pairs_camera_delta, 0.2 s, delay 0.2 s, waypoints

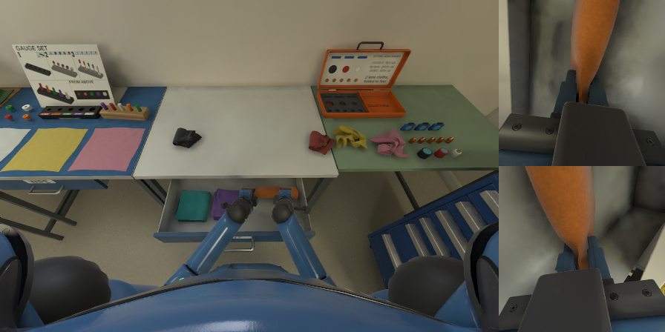R 171 127 871, 24 -19 95, 0 -98 -19, 19. L 11 127 871, 25 -18 95, 0 98 19, 18. Base. Head 0 56. Camera 1499, 0 -56 -83

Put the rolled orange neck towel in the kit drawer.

R: position x=+0 y=+12 z=-3 grip=-4 | L: position x=+0 y=+12 z=-3 rotation rx=+0.1 ry=-0.1 rz=+0.0 grip=-3 | base forward=+0 left=+0 turn_left=+0.0 | head pan=-0.8 tilt=-0.1
